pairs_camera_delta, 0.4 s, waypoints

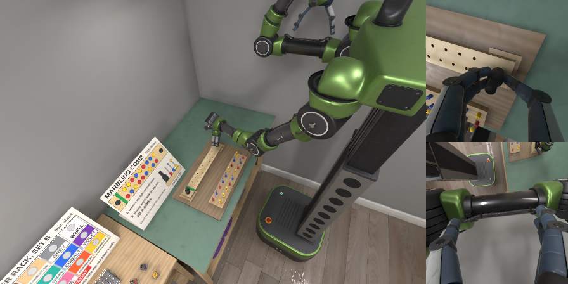R 424 -479 850, 10 65 76, -83 -37 42, 126, tips 0 -75 146, 12 74 147, -12 74 147. L 28 7 1367, 2 79 62, 34 -58 74, 19, tips 0 18 145, 12 -18 146, -12 -18 146. Base. Camera 1898, -9 -65 -76

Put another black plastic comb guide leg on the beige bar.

R: position x=-1 y=+0 z=+0 rotation rx=+0.1 ry=+0.0 rz=+0.0 | L: position x=+1 y=+2 z=+0 rotation rx=+5.2 ry=+39.1 rz=+45.4 grip=-15 thumb thumb_x=+0 thumb_y=-12 thumb_z=-5 index index_x=+0 index_y=+10 index_z=-3 middle middle_x=+0 middle_y=+9 middle_z=-3 | base forward=+0 left=+0 turn_left=+0.0
